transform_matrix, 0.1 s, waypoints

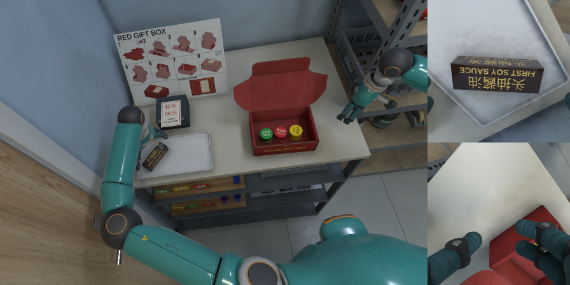R 522 -126 144, 8 18 -98, -78 63 5, 32, tips 0 -25 145, 12 24 147, -12 24 147. L 512 541 75, 8 9 -99, -79 62 0, 126, tips 0 75 146, 12 -74 147, -12 -73 147. Base. Camera 42 249 929, 48 7 -87, -8 -99 -12
right matrix: -0.623 -0.778 0.078 0.522 -0.759 0.626 0.178 -0.126 -0.187 0.051 -0.981 0.144; gripper: 0.032; thumb: 0.000 -0.025 0.145; index: 0.012 0.024 0.147; middle: -0.012 0.024 0.147
left matrix: -0.610 -0.788 0.076 0.512 -0.783 0.615 0.091 0.541 -0.119 -0.004 -0.993 0.075; gripper: 0.126; thumb: 0.000 0.075 0.146; index: 0.012 -0.074 0.147; middle: -0.012 -0.073 0.147
base: 0.000 0.000 0.000

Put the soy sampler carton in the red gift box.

right matrix: -0.625 -0.777 0.076 0.522 -0.758 0.627 0.180 -0.126 -0.187 0.054 -0.981 0.144; thumb: 0.000 -0.025 0.146
left matrix: -0.608 -0.790 0.077 0.511 -0.785 0.613 0.091 0.541 -0.119 -0.005 -0.993 0.037; gripper: 0.120; thumb: 0.000 0.069 0.146; index: 0.012 -0.068 0.147; middle: -0.012 -0.067 0.147
